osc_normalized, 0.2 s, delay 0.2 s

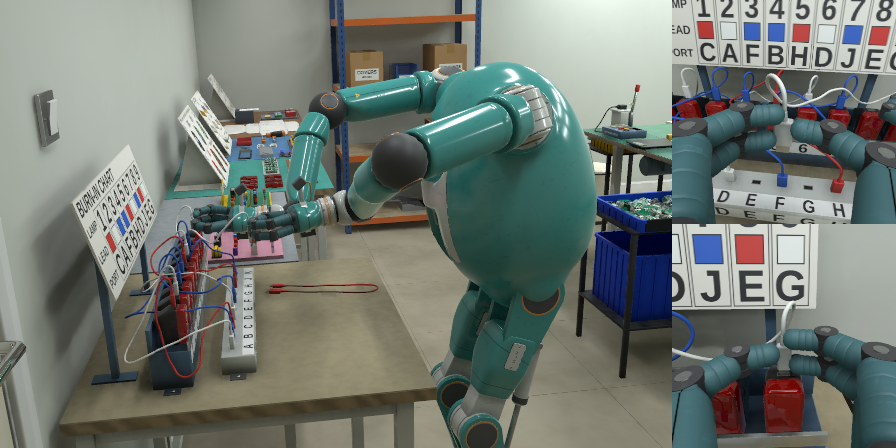R 689 -21 158, 100 -4 3, -4 -100 5, 4, tips 0 -12 129, 12 8 130, -12 11 131. L 559 172 189, 99 9 -11, 9 -100 -3, 7, tips 0 14 130, 12 -8 131, -12 -13 131. Base. Camera 535 1513 587, -11 -95 -29, -99 13 -4

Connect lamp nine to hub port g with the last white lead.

[0.001, 0.002, -0.009, 0.000, 0.001, 0.028, 1.00, 0.000, 0.000, 0.000, 0.000, 0.000, 0.000, 0.000, 0.000, 0.000, 0.000, 0.000, 0.000, 0.000, 0.000, 0.000, 1.00, 0.000, 0.000, 0.000, 0.000, 0.000, 0.000, 0.000, 0.000, 0.000, 0.000, 0.000, 0.000]
